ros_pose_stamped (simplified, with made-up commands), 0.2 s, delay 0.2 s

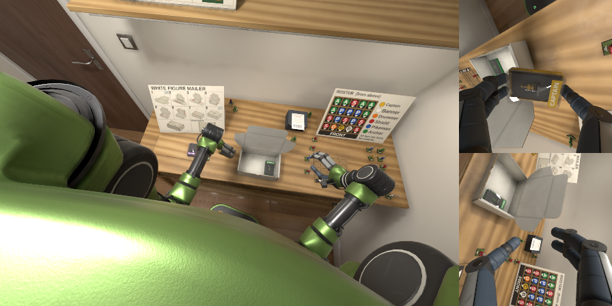R 460 -221 295, 51 65 -56, 39 40 83, 50, tips 0 -34 146, 12 33 146, -12 33 147. L 428 183 138, 11 -44 -89, 19 89 -42, 79, tips 0 47 145, 12 -50 147, -12 -49 146. Base. Head 22 67. Camera 86 22 999, 36 15 -92, 37 -93 0
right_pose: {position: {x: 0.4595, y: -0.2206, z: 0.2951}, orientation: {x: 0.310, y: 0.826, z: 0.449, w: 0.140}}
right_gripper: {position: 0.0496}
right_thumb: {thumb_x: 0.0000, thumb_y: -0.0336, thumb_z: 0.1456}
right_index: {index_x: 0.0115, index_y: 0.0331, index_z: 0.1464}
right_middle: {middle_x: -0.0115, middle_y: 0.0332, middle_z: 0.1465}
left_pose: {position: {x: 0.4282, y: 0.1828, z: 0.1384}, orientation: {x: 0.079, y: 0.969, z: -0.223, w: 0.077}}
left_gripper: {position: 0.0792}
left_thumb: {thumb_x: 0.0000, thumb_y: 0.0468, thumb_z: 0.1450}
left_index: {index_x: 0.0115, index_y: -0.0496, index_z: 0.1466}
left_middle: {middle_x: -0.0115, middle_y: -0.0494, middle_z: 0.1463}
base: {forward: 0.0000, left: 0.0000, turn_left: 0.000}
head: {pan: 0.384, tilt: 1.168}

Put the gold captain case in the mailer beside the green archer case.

right_pose: {position: {x: 0.4593, y: -0.2207, z: 0.2952}, orientation: {x: 0.310, y: 0.826, z: 0.449, w: 0.140}}
right_gripper: {position: 0.0501}
right_thumb: {thumb_x: 0.0000, thumb_y: -0.0338, thumb_z: 0.1456}
right_index: {index_x: 0.0115, index_y: 0.0334, index_z: 0.1464}
right_middle: {middle_x: -0.0115, middle_y: 0.0335, middle_z: 0.1465}
left_pose: {position: {x: 0.4458, y: 0.0809, z: 0.1392}, orientation: {x: 0.468, y: 0.877, z: -0.111, w: 0.007}}
left_gripper: {position: 0.0638}
left_thumb: {thumb_x: 0.0000, thumb_y: 0.0233, thumb_z: 0.1428}
left_index: {index_x: 0.0115, index_y: -0.0309, index_z: 0.1457}
left_middle: {middle_x: -0.0115, middle_y: -0.0287, middle_z: 0.1446}
base: {forward: 0.0000, left: 0.0002, turn_left: 0.000}
